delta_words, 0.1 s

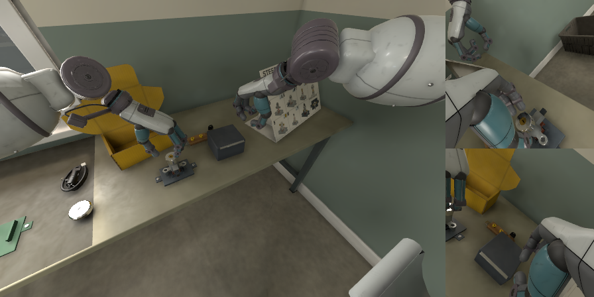R 85 309 425, -1 100 1, -62 -1 78, 10, tips 24 36 133, 26 79 135, 9 54 92. L -182 365 350, 0 100 1, -99 0 -13, 43, tips 22 -26 153, 34 -90 154, 9 -90 154. Base. Camera 483, 0 71 70, 100 0 0

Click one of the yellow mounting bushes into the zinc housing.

R left 50 down 21 away 19 tipaway 1 cw 3t500500501i500501500m500500500 L left 40 up 11 near 17 ccw 6 close 1t500500500i500499500m500500500 B500500500
